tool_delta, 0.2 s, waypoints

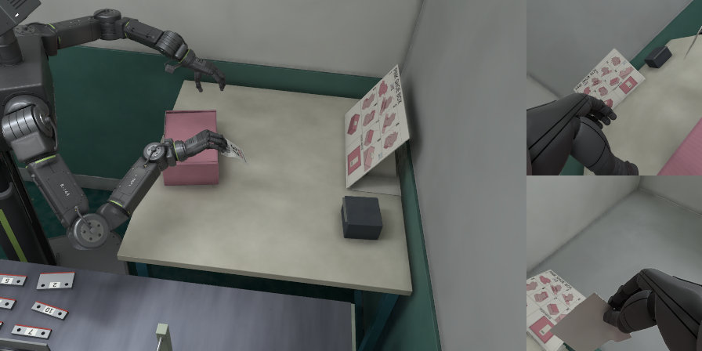R -68 1009 1121, 85 47 23, 45 -88 12, 0, tips 13 36 104, 18 44 105, 3 45 105, -11 42 101, -23 42 92. L -123 1006 1404, 26 97 -3, -96 26 13, 64, tips 12 -1 104, 17 -78 105, 3 -78 105, -11 -78 102, -23 -79 90. Base. Camera 2045, 4 71 70, 100 -6 0

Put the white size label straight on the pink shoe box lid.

R500500500500500500500t501507498i499495499m500498499r500500500l500500500 L500500500499500500499t500500500i500500500r501500500l499500500 B454525455
